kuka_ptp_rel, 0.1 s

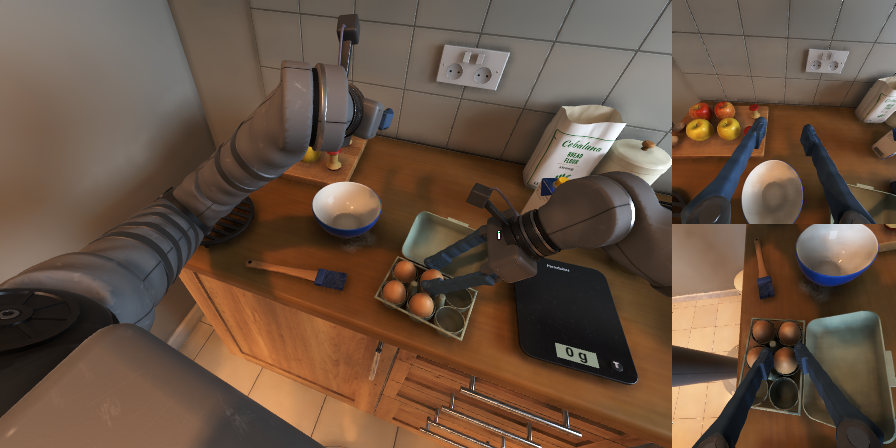R joints 70 34 -74 111 -110 81 -53, 440 27 964, -11 57 -81, 98 19 0, 34. L joints 52 35 -33 138 142 143 -13, 564 227 1161, 89 11 -45, 7 -99 -11, 55. Camera 90 37 1426, 60 32 -73, 47 -88 0

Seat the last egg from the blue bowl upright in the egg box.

R: PTP_REL {A1 -0.09, A2 0.00, A3 -0.05, A4 0.01, A5 -0.06, A6 -0.09, A7 0.01}
R: GRIP(31.5)
